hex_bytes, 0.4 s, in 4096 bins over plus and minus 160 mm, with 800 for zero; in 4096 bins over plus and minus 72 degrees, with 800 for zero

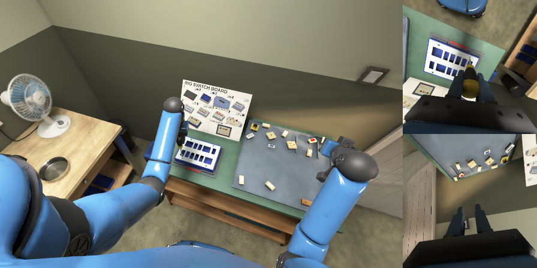R 459 535 350, 38 62 68, -87 0 49, 26. L -106 716 496, 0 100 0, -99 0 14, 30. Base. Camera 945, 0 80 60, 100 0 0

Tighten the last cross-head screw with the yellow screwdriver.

800800800800800800B8E81F8297F580A803276FF3800800800
